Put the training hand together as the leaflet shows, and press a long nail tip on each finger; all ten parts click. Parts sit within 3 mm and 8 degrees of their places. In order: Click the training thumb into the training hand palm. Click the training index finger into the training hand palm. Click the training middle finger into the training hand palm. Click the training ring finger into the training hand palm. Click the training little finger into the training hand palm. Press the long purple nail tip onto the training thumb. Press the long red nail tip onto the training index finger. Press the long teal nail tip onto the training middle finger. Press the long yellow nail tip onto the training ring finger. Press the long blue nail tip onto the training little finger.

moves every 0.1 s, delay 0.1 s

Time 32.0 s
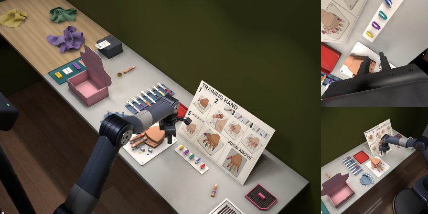C546 R504840522500600500514500401031e456750460

R511499495500474500500
R508499496500479500500
R505499497500486500500
R503499497500492499500
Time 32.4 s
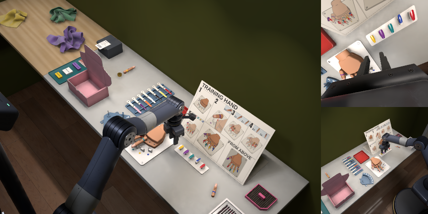C546 R509840521500600500549500413031e458751460

R501499498
hold
hold
B500502500
B502507501
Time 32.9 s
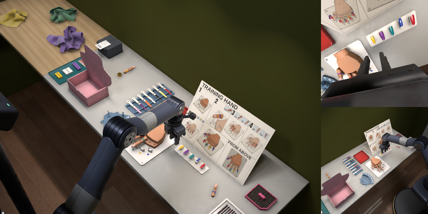C546 R509840520500600500552499415031e458751460

B504514502
B506521504
B508528505
B510535505
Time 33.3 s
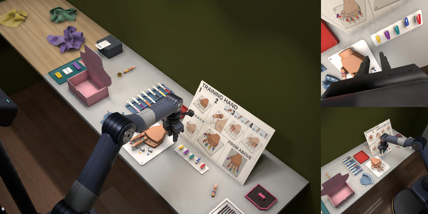C546 R507840526500600500553500415031e456751465

B511541506
B513547508
B514552508
B515557509
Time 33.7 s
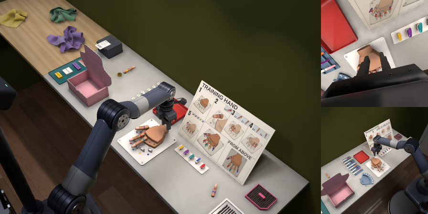C546 R499840546500600500554500416031e450751484

B516560510
B517564510
B518566510
B519568511
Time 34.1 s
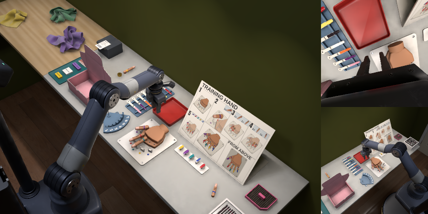C546 R486840574500600500557500418031e439751511

B519569511
B519569511
B518568511
B518566510
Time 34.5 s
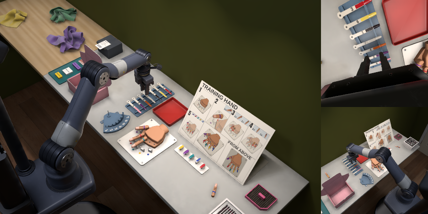C546 R470840607500600500559499420031e425751542

B517565510
B517562510
B516558509
B514552508
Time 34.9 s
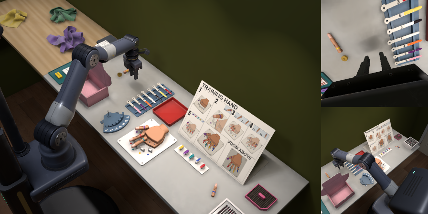C546 R457840633500600500562499421031e412751570

B513548508
B511542507
B510536506
B508528504
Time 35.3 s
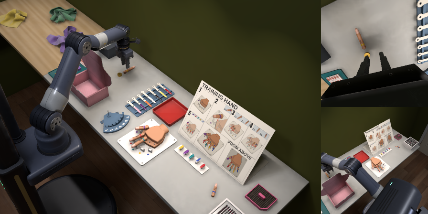C546 R442840659501600500564499423031e401751591

B506522503
B504515502
B502507502
hold
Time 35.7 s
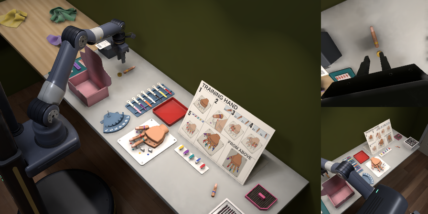C546 R436840669501600500564499424031e396751601

hold
hold
hold
R508505498
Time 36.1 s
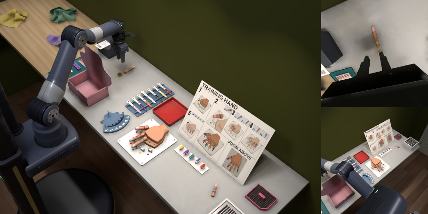C546 R436840670500600500565499424031e395751602

R515512497
R516520497
R512524498
R507519499
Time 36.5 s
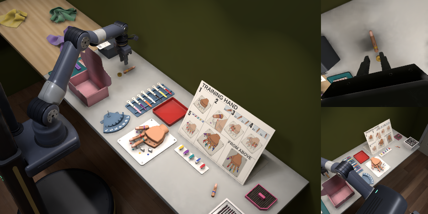C546 R441845669500600500565499424031e399755603

R502510499
R500504498
hold
hold
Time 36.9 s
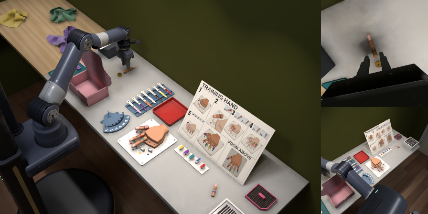C546 R443851669500600500565500424031e400758605

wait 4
R500506500
R500514500501499501500
R500519500
R500518499
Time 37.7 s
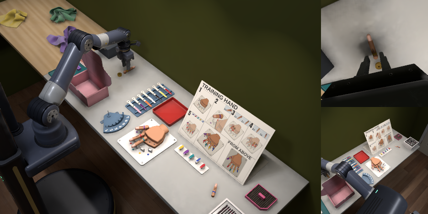C546 R443854669500600500565500424031e401760605

R499514499
R499507499
hold
R500500498
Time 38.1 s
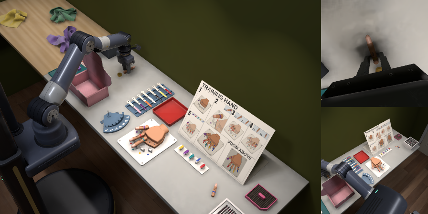C546 R443861670500600500565501424031e402762607

R500499498500500500469
R500499499
hold
hold
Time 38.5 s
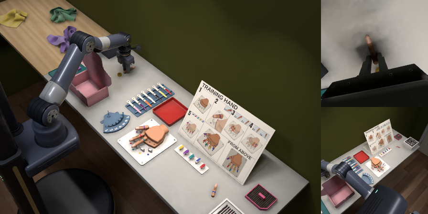C546 R443861669500600500565501424017e402762607

hold
hold
R500487499
R500474496500502500500
R503463484500509500500
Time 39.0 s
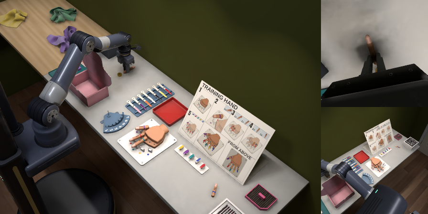C546 R443859670499600500565501424014e402762606

R507461470500517500500
R511473458500525500500
R512489450500530500500
R513498447500532500500
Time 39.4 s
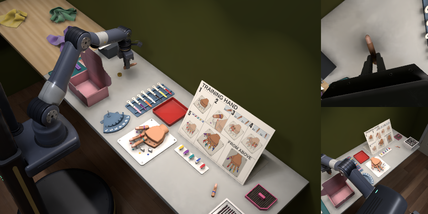C546 R446845658500600501545501411014e400750597

R513499447500532500500
R513499446500532500500
R513499446500532500500
R513499446500532500500
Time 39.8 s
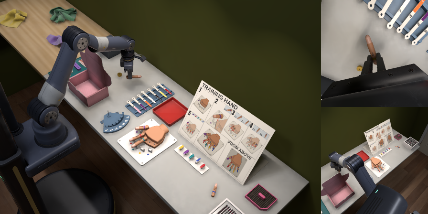C546 R451845638500600501504501400014e401741584

R513499445499532500500
R512499446499532500500
R513499446500532500500
R513499446500532500500
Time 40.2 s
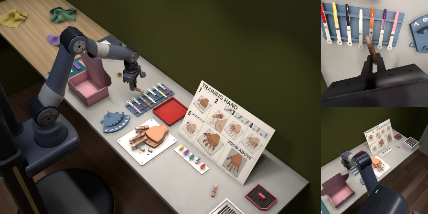C546 R457845612501600500451501413014e402735572

R513499446500532500500
R512500446500532500500
R512499446499532500500
R513499446499532500500
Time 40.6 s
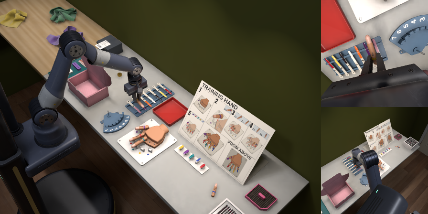C546 R463845589500600501416501447014e403732561

R513500447500532500500
R512500447500532500500
R512499447499532500500
R513499446499532500500
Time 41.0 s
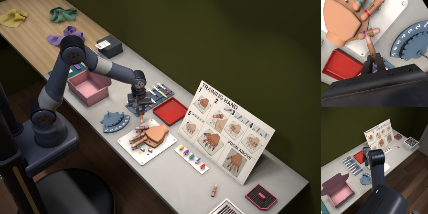C546 R468845566500600500400500493014e405731552

R513500446500533500500
R512500447500532500500
R512500449499530500500
R510505457499525500500
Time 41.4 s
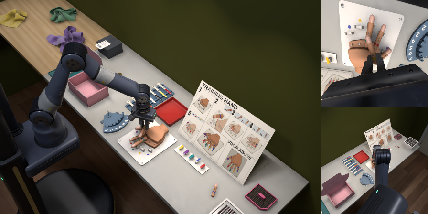C546 R474845542500600500409500541014e409733542

R507509468500520499500
R504511482500511499500
R501510494499504500500
hold
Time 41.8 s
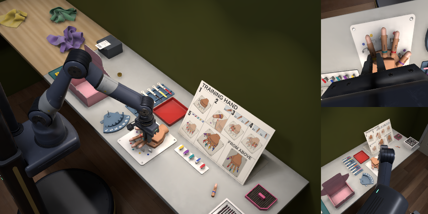C546 R478847529500600500425500566014e413736535

R499501501
hold
hold
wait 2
R500500500
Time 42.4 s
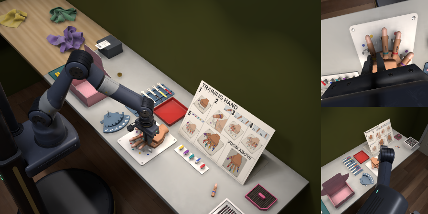C546 R478850528500600499426501567014e414736536

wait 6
R498503503
R497506505
R497507504
R498507501
